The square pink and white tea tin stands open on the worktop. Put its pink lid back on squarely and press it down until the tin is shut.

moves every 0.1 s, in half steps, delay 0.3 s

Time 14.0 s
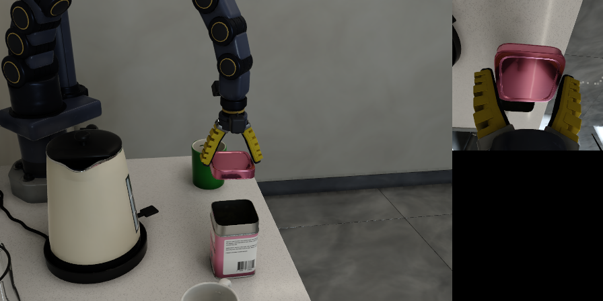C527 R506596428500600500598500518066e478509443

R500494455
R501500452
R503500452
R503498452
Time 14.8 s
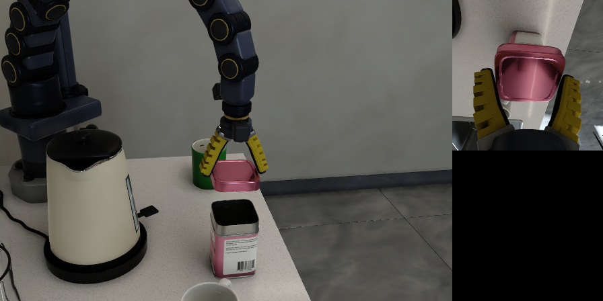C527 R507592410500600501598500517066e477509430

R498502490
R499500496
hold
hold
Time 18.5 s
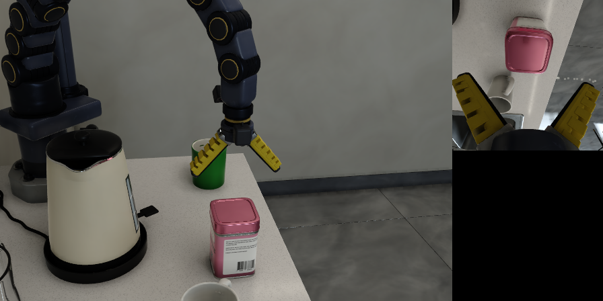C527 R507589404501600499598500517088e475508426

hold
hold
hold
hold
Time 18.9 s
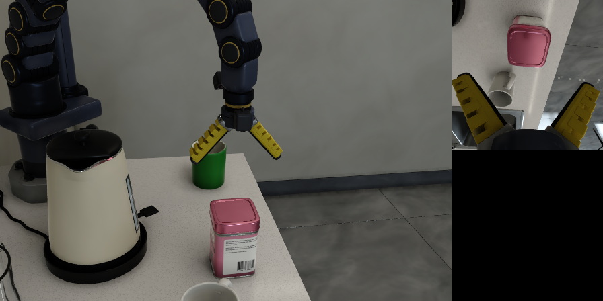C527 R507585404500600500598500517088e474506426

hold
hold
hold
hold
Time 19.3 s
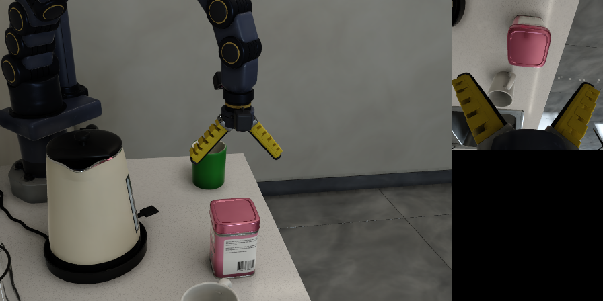C527 R507585404500600500598500517088e474506426

hold
hold
hold
hold
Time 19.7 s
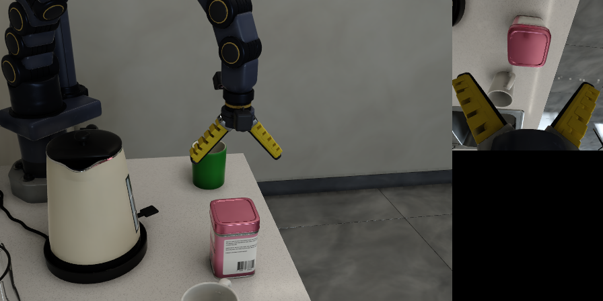C527 R507585404500600500598500517088e474506426

done
